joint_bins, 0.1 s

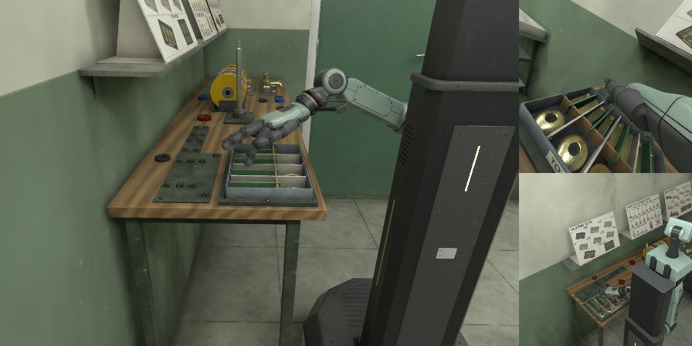R joints -95 -11 126 18 -66 -14, -46 437 47, -18 21 -96, -34 91 26, 12, tips 69 124 88, 33 126 148, 6 184 122, -23 174 117. Torso joints 672. Base. Camera -880 478 407, 90 -1 -43, 0 -100 2

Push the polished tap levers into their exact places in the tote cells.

128 127 125 129 131 127 27 128 128 128 128 128 128 128 128 128 128 128 128 128 128 128 128
